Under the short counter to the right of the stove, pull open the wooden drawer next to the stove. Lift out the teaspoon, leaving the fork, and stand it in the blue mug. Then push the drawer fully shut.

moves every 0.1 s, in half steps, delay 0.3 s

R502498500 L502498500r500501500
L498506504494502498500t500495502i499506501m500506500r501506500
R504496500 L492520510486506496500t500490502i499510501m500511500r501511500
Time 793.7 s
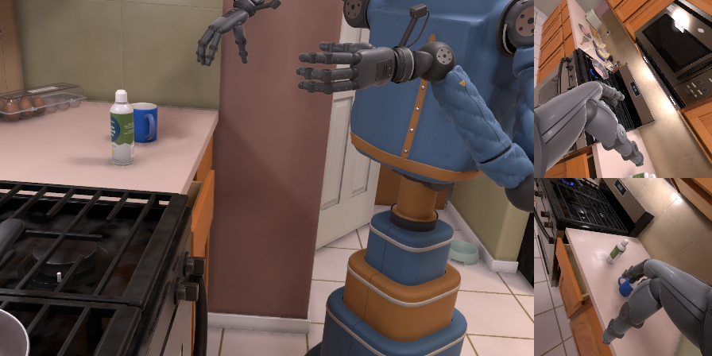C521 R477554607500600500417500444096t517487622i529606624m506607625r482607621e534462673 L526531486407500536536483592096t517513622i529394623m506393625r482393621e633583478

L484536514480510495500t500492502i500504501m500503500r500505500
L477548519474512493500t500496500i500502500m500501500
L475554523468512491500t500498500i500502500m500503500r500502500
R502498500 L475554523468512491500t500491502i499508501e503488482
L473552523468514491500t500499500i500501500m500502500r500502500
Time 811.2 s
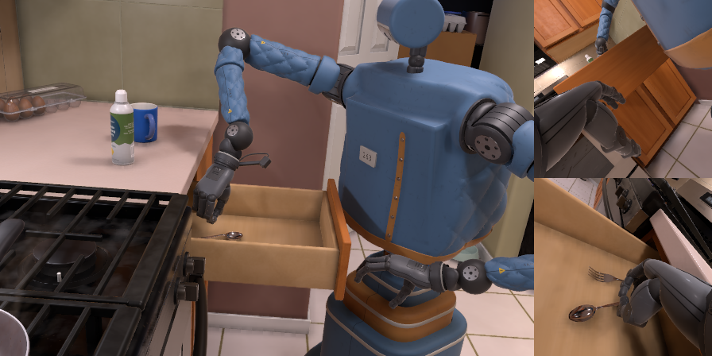C521 R478643543493600504450500413000t517539608i524551609m506544573r487540566e483546623 L578664512452584525575554462082t517503623i528405625m506404625r483404621e681602461

R492516500496488502500t500486501i501516500r500500502
R490516500498486502500t500490501
R490518500498486504500t500495500r500500501
R490518500496488504500
R490516502498490502500t500500499
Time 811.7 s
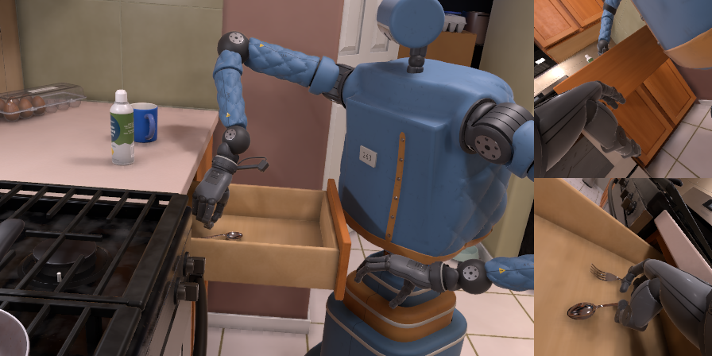C521 R476646542491600501457497410008t517529608i525563609m506544574r487540566e482549624 L578664512452584525575554462082t517503623i528405625m506404625r483404621e681602461

R488510502498492502500
R490510500498494502500
R490508502498496500500
R492506502498496500500
R494502502
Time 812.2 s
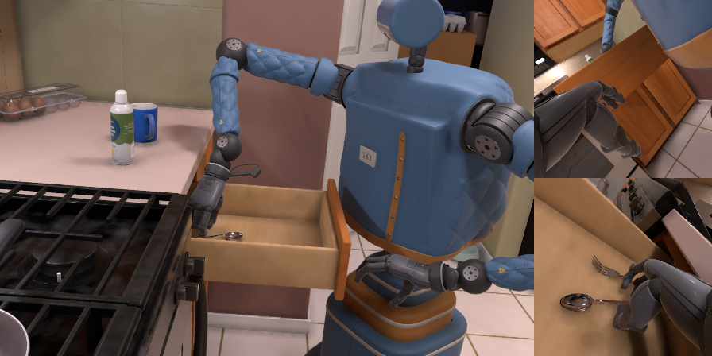C521 R473651542489599499467495406015t517525608i526568609m506544575r487540567e482553625 L578664512452584525575554462082t517503623i528405625m506404625r483404621e681602461

R498500500500498500500
hold
hold
R502496502
hold
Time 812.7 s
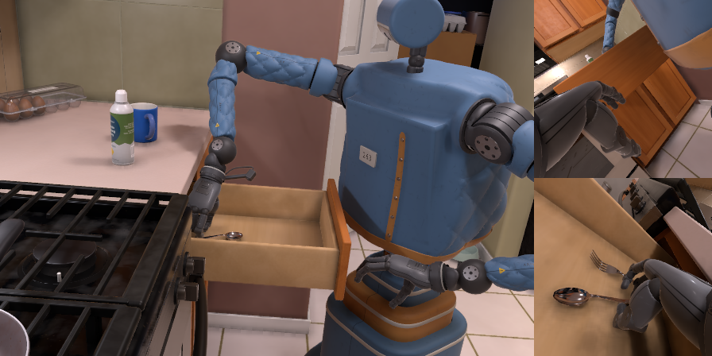C521 R471653542489599497470494405015t517525607i526568609m506544575r487540567e481555625 L578664512452584525575554462082t517503623i528405625m506404625r483404621e681602461

hold
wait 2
R494508500t500504500i500496500
R486518500t500505500
R488520500i499495500
R494514500i499495500
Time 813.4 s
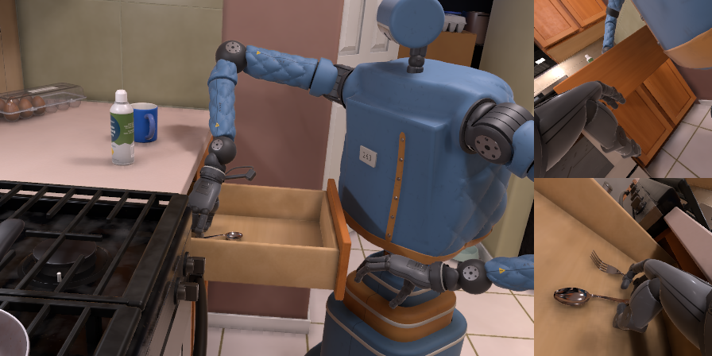C521 R471653542489599497470494405015t517525607i526568609m506544575r487540567e481555625 L578664512452584525575554462082t517503623i528405625m506404625r483404621e681602461

R498506500i499495500
Rt500501500i499495500
Rt500502501i499495500
Rt500503501i499495500
Rt500503501i499495500
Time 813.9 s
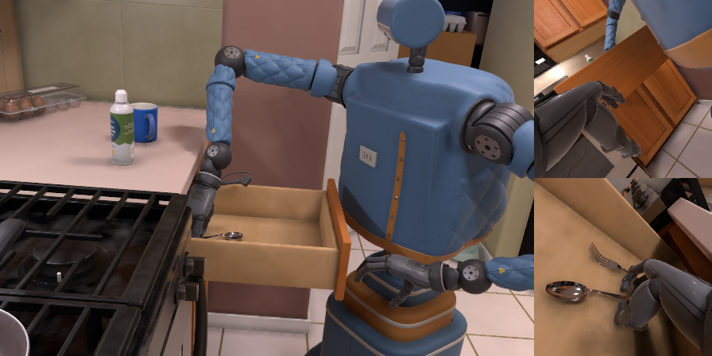C521 R469657542489599497470494405006t517530607i525560609m506544575r487540567e481558624 L578664512452584525575554462082t517503623i528405625m506404625r483404621e681602461

R502502502t500504500i499495500
Ri499495500
Rt500501500i500499500
Ri500498499r500500499
Rt502504498i500496497m500500497r500500497
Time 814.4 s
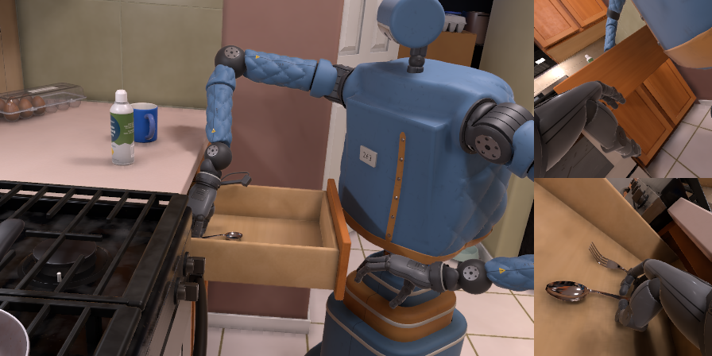C521 R469657542489599497470494405000t517533607i524553609m506544575r487540567e481558624 L578664512452584525575554462082t517503623i528405625m506404625r483404621e681602461

Rt502506498i500494496
R504496504m500500497r500500497
R506490504t501507498i500493496m500500497r500500497
R506482502500502502500m500500497r500500497
R510476502i499492495m500500497r500500497
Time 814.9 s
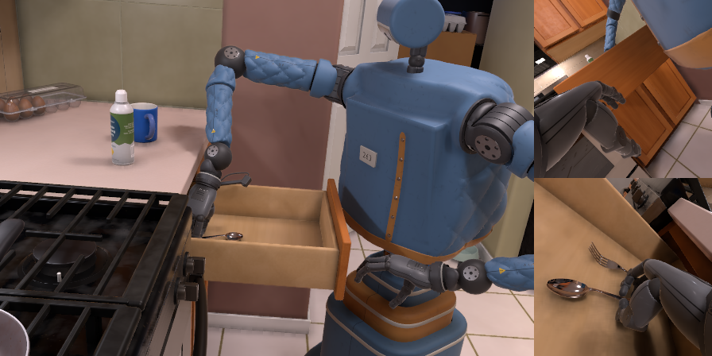C521 R468657542489599497470494405000t517534606i524553608m506544573r487540564e481558624 L578664512452584525575554462082t517503623i528405625m506404625r483404621e681602461

R518472501500500500500m500500497r500500497
R528466501
R532456499t500502500i499491494m500500497r500501497
R534450501t500499502i500494496m500500497
R530450501e510456498
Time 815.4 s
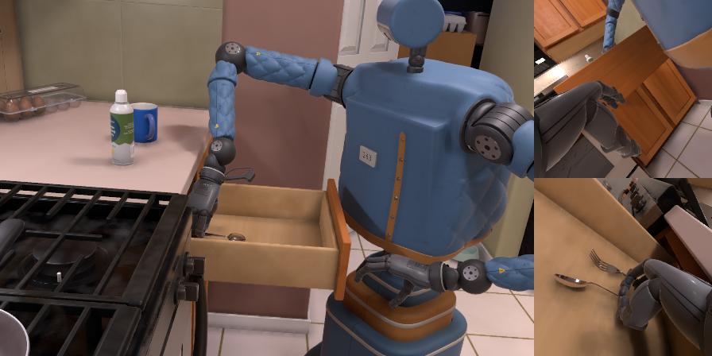C521 R472652542488599498469494405000t518538605i524552610m506544568r487540560e482553625 L578664512452584525575554462082t517503623i528405625m506404625r483404621e681602461

R520458501t500502501i499493496r500501500e510460496 Le498500500
R512474500t500504500i499493495m500501500
Ri499492495m500501499r500501500
Rt501505499
Ri499492494r500501499
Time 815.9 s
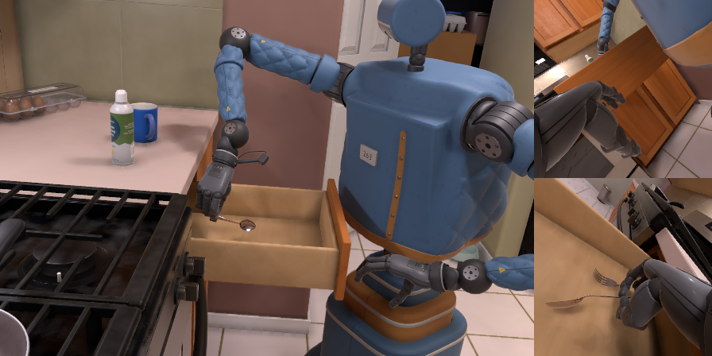C521 R478641542488599497470494405000t517537606i524550609m506544565r487541557e484545626 L578664512452584525575554462082t517503623i528405625m506404625r483404621e681602462

Rt501505499
hold
hold
R500498500
hold
